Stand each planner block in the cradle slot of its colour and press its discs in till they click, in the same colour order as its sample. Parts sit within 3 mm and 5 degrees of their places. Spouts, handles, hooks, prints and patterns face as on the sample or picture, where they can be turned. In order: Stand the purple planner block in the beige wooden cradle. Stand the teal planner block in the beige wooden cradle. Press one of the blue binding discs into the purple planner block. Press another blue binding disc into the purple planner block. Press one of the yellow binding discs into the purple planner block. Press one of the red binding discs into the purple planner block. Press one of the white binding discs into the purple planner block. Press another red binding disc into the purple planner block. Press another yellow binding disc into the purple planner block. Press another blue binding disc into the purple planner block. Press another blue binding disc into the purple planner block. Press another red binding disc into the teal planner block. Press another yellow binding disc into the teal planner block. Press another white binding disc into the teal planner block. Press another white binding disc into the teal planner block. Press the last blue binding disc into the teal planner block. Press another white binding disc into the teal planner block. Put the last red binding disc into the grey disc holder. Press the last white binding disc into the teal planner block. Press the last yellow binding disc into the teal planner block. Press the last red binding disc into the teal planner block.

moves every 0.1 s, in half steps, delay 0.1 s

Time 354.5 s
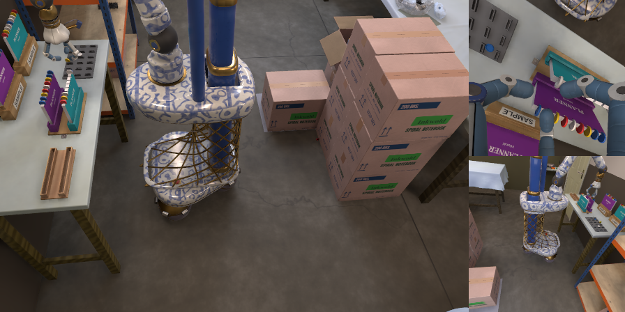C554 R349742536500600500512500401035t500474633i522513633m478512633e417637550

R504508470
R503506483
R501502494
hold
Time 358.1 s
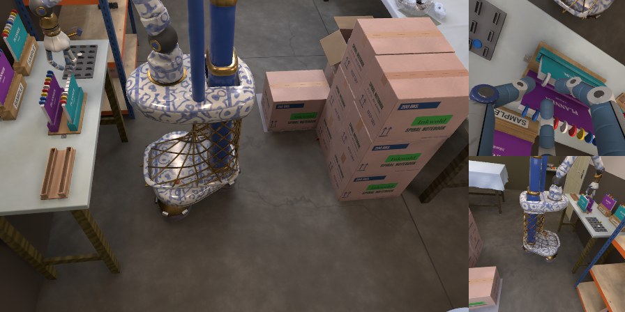C554 R350746531500600500512500401025t500477647i516510647m483510647e415637549

Rt500504500i500500499m500500499
Rt500502501i505502502m496503502
Ri507504504m493504504
Rt500507496i491495495m509495495
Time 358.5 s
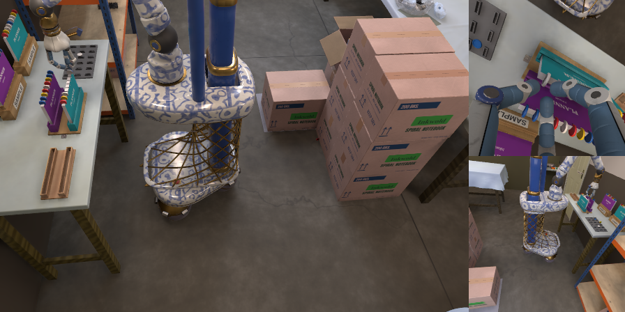C554 R350746531500600500512500401017t500481646i513507645m487508645e415637549

Rt500499500i501501500m499500500
Rt500500501i503502501m497502501
Rm493504504
Ri504502502
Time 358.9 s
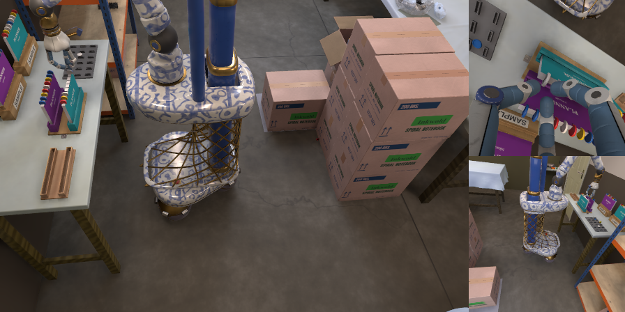C554 R350746531500600500512500401016t500482646i513508645m487507645e415637549

hold
hold
R500512500
R500526500
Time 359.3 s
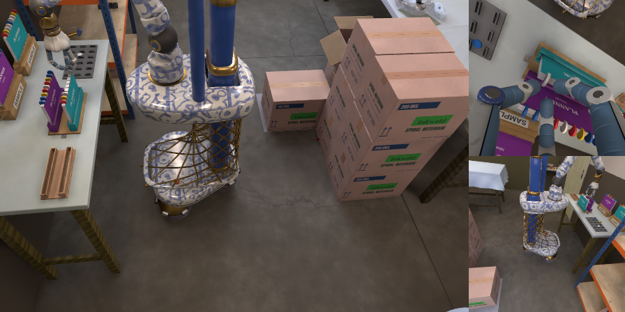C554 R350746531500600500512500401019t500482646i516509646m485509647e415637549

R500532500
R502528501
R502518501
hold
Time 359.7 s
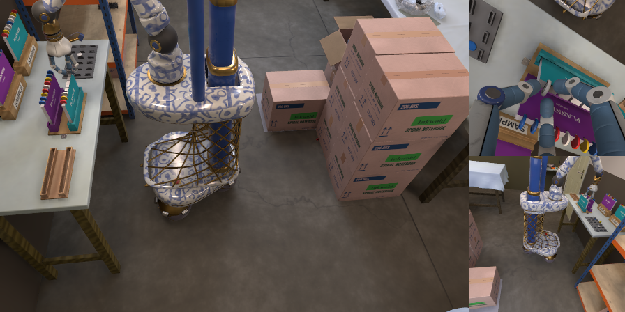C554 R350752531500600500512500401019t500482646i516509646m485509647e412639549

hold
Rt500502500i498499500m503498500
Rt500504500i496498500m505497500
Rt500504500
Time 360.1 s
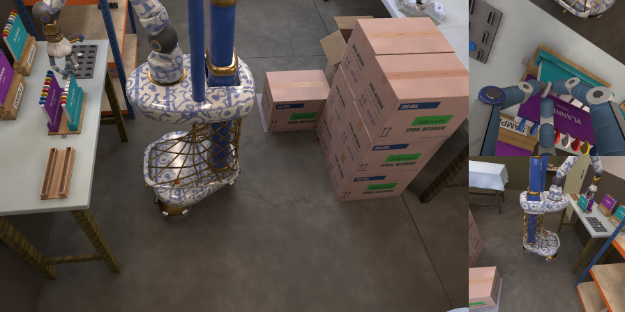C554 R350752531500600500512500401017t500483646i515508647m486508647e411639550

Rt500504500i496498500m505497499
Rt500504500i496498500m501499499
Rt500504500i495497500
Rt500504500i495497500
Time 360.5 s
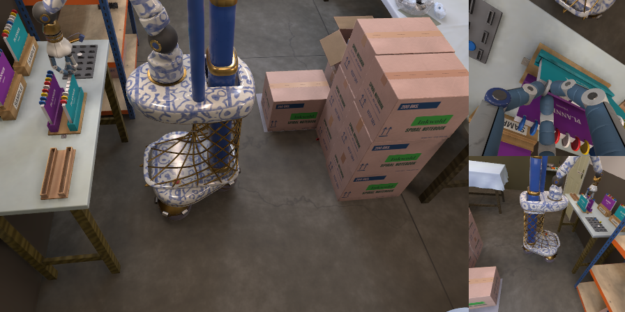C554 R350752531500600500512500401009t500488646i511507647m489506647e411639549

Rt500506497i492495495m509495495
Rt500517489i478486482m525486483
Rt500527480i467480468m535480469
R500498500t500529477i469479467m533479467
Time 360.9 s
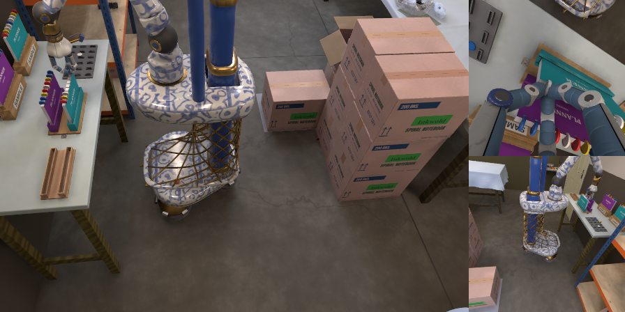C554 R350752531500600500512500401001t500490646i505505645m494505645e411639550

R500486500t500529478i468480467m532479467
R501474498
R500470496t500528479
R501472487
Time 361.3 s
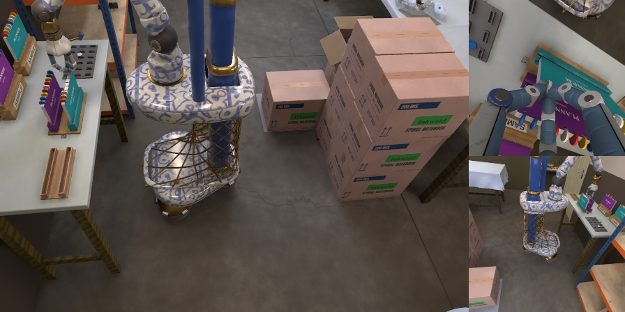C554 R350749530500600500512500401000t500492645i505505644m495506644e413638549

R505482464
R509492440
R511498416
R514502391t500534477i469485469m532485469
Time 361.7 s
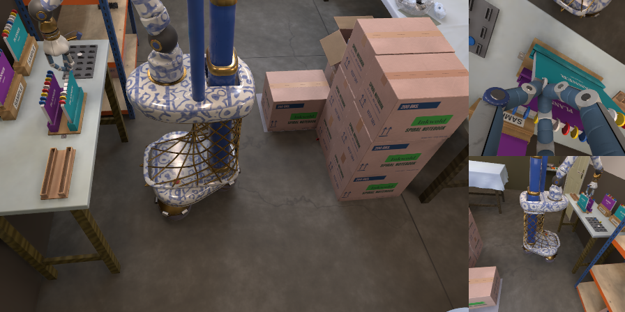C554 R351746525500600501512501401003t500483648i504497642m495497642e414637547

R516508384t500542473i470492473m531492473
R500502493500500500500t500557469i470497476m530496476 B500500500
Rt500574468
Rt500567469
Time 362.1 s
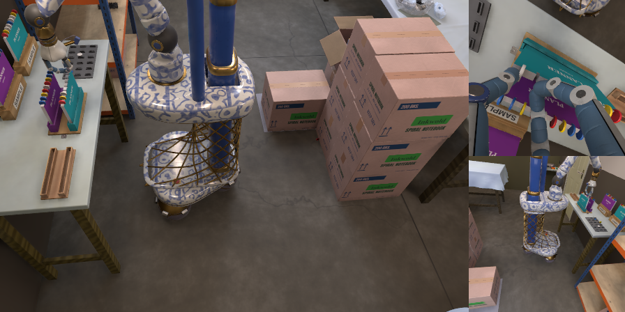C554 R351745522500600505511505401022t500468650i505488639m496489639e413638544

R502498476t500548472
Ri470496475
R502498476m529497476
R501500478i471496475m528497476
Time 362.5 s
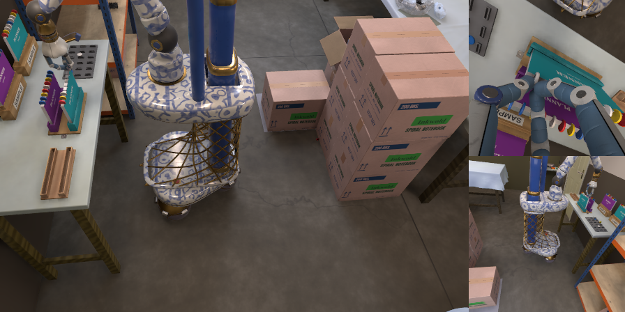C554 R351745523500600504511503401017t500475649i505489639m496489639e414637545

R503500479i472496475
R502500480i473496475m527497476
R502500480m526497476
R502500480i474497476m525497477
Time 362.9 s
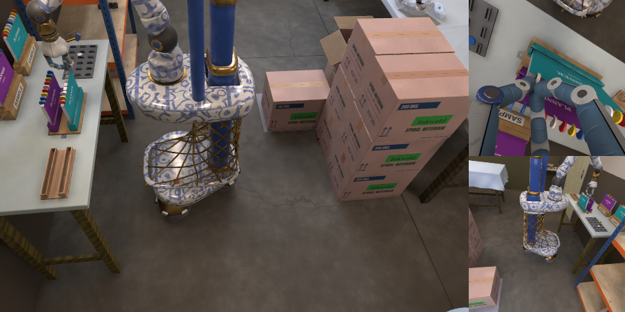C554 R351745524500600503510503401016t500477649i505489638m496488638e414637545

R502498480i475497478m524497478
R501498482t500543473i476497478m523497479
R501498482i477497479
R503498483i475497479m524496480
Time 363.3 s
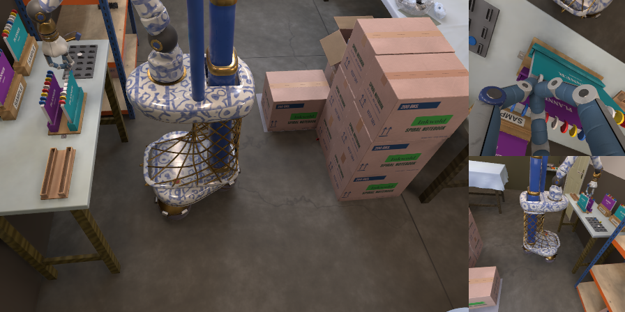C554 R350746525500600503511503401013t500480649i505489637m496489636e414637546

R503498483m525496481
R502500485497498501500i474496480
R502500489496498500500i473496480m526496481
R501500491496498500500m527495480
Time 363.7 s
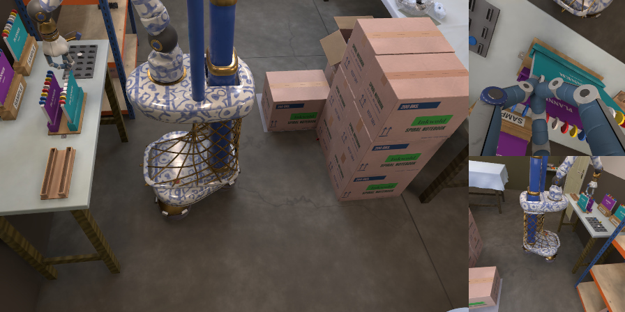C554 R350746525500600503511503401011t500481649i505490637m496491637e414637546

R500502493496498500500t500539474i472495479
R500504496496496500500m528494479
R500504496
R500504496i471494478
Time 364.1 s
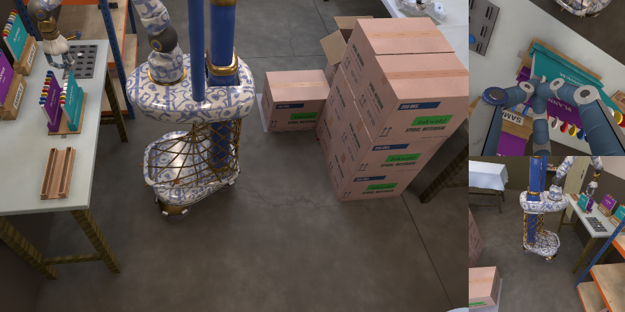C554 R350745526500600501513501401008t500483648i505492638m496492638e414637547

R500506496497500501500
Rm529493478
Ri470493478
hold
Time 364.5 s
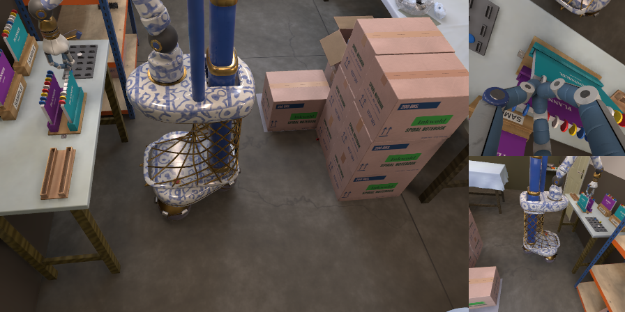C554 R350745526499600500513500401007t500483648i505493639m496493638e415637547

R500508496i470493477
R500512500
R500514504499500497500
R499514506
R500510504m530492477
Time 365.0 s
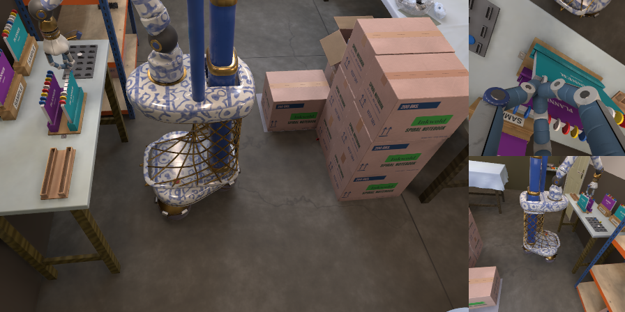C554 R350746527500600500513500401005t500484648i505494639m495493639e414637547

Rm530492476
Ri470491475
Rt500502499i501509507m499509507
hold
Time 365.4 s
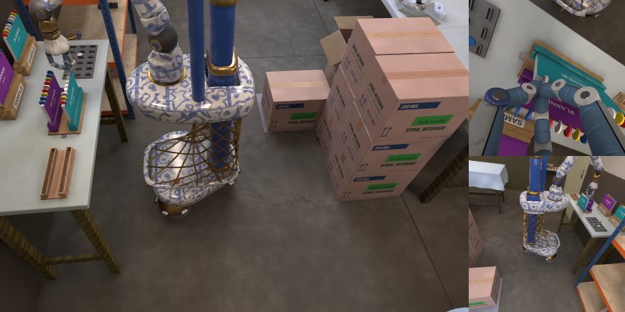C554 R350747528500600500513500401003t500486648i505495640m495495640e414638548

R501504498
R499506502t500506497i495501498m504501498
R499506506t500518491i479489485m520489485
R499506506t500501501i497499500m503499500
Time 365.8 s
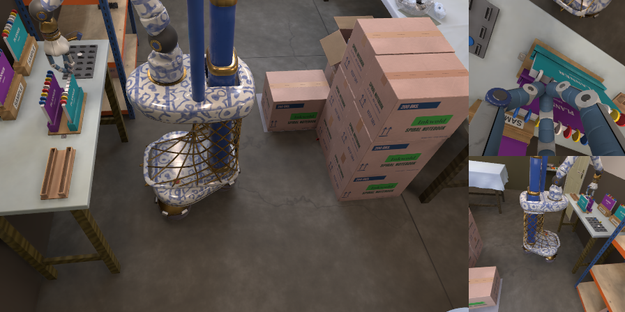C554 R350748528501600500513500401000t500490646i506503646m494503646e413638548

Rt500502502
Rt500503501
Rt500506500
R501498503t500497499i504503498m496503499
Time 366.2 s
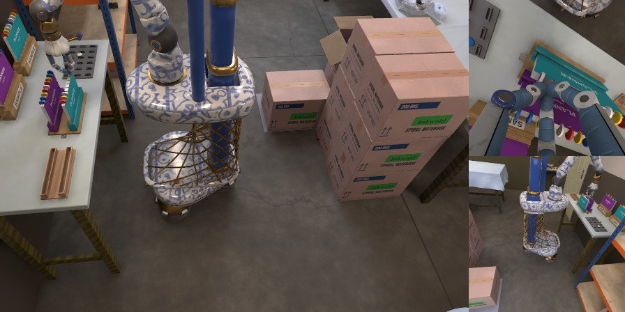C554 R350749528500600500513500401000t500491648i507504648m493503648e413638548

R500492507t500490498i509505498m491505498
R500488512t500490499
R499488513
R498492511502500501500
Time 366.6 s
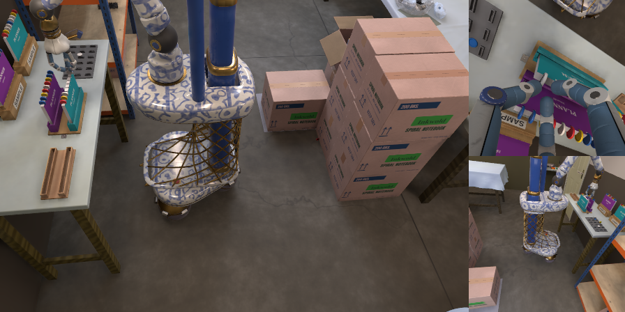C554 R350747530501600500513499401016t500483647i514508646m486508646e414638549

hold
hold
hold
R500508500
R502516501
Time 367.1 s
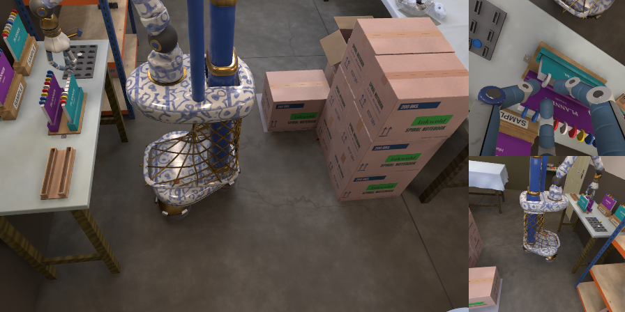C554 R350746531500600500513500401020t500482647i516509646m485509646e415637549

R502522501
R500522500
R500520500
R500516500
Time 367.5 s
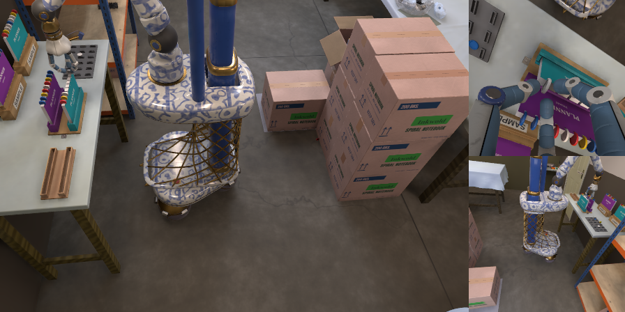C554 R350750531500600500513500401020t500482647i516509646m484509646e412638549

R500510500
R500504500
hold
hold
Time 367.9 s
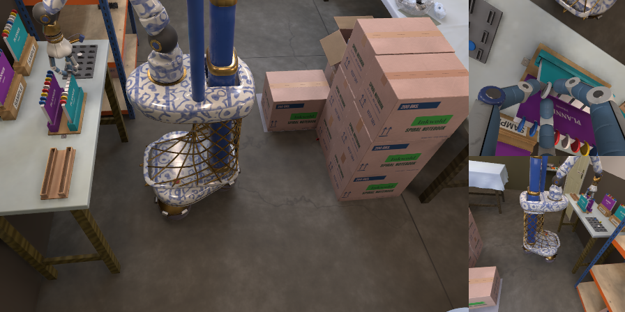C554 R350753531500600500513500401020t500482647i516509646m484509646e411639549

Rt500506499i496498500m504498500
hold
Rt500505500i496498500
Rt500504500i496498500m504498500
Rt500504500i498499500m500500501
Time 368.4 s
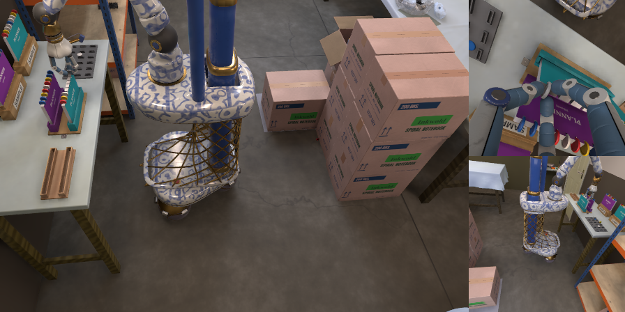C554 R350753531500600500513500401012t500488646i513507647m487507646e411639549

Rt500504500i500500499m499500500
Rt500505498i492495496m508495496
Rt500516490i477486484m524486484
Rt500526481i465480470m535480470
Rt500530477i468479468m533479468
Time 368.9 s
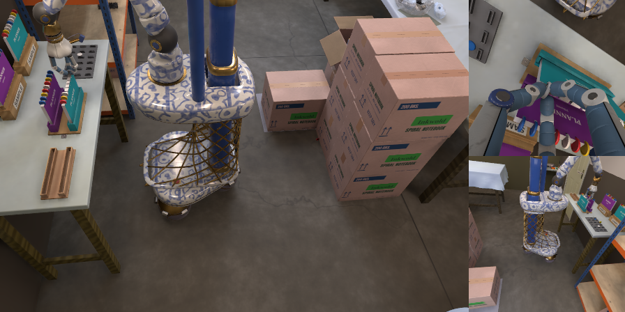C554 R350753531500600500513500401003t500491646i507506645m492506645e411639549

Rt500530477i469479470m530479470
Rt500529478i468479468m531480468
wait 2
R498498499
R496498500
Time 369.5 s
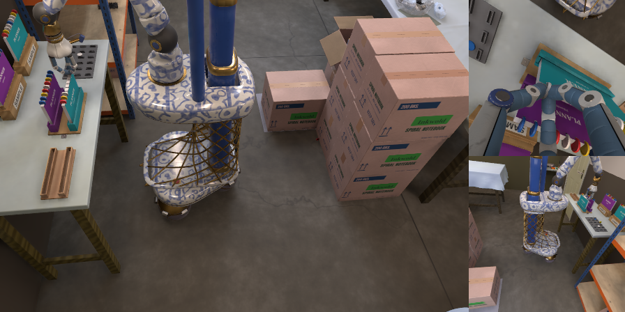C554 R350753531500600500513500401000t500492645i505505644m495506644e411639549

R493500500
R493500500
hold
hold
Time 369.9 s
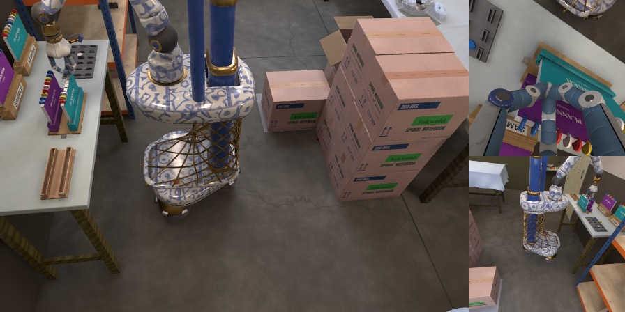C554 R349753531500600500513500401000t500492645i505506644m495506644e410640550

R498496499
R498494499
R498492499
R497490501
R497492501
hold
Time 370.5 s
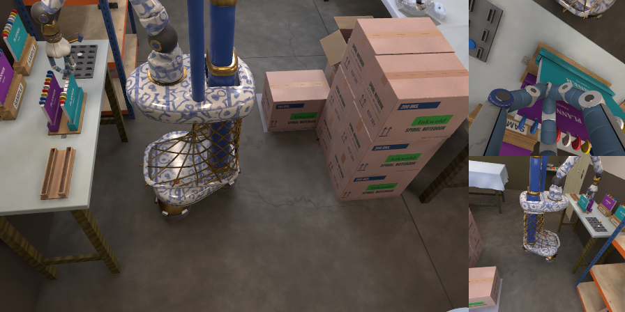C554 R349752531501600500513500401000t500492645i505506644m495506644e410639549

hold
R496494502
R495494504
R493494505
R492494507
Ri468479467
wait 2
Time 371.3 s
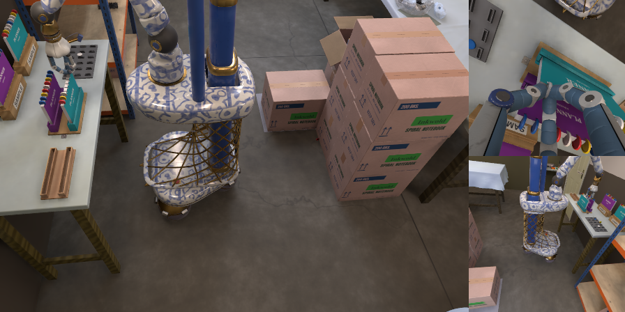C554 R349752531501600500513500401000t500493645i505506645m496507644e410640550

R493492505
R493490505
R492488507
hold
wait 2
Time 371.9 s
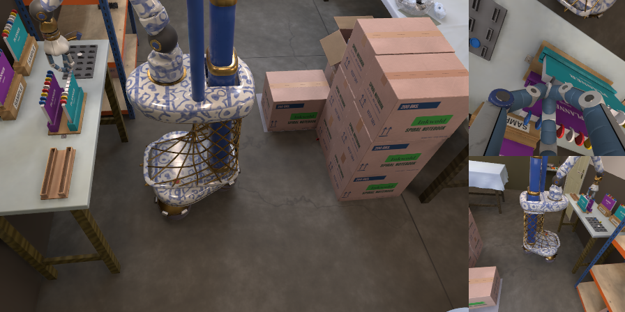C554 R348751532500600500513500401000t500492645i505506644m495506644e410639550

hold
R502488501
R501478498
R503476486
